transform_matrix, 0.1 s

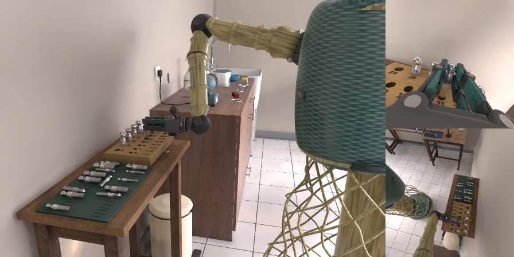R 701 -372 109, 94 -33 -5, -33 -94 0, 20. Camera 631 942 510, -9 -95 -31, -100 9 0
matrix: 0.047 -0.330 0.943 0.701 -0.019 -0.944 -0.329 -0.372 0.999 -0.002 -0.051 0.109; gripper: 0.020

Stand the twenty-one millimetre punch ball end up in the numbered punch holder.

matrix: 0.046 -0.329 0.943 0.702 -0.019 -0.944 -0.328 -0.371 0.999 -0.002 -0.050 0.109; gripper: 0.000
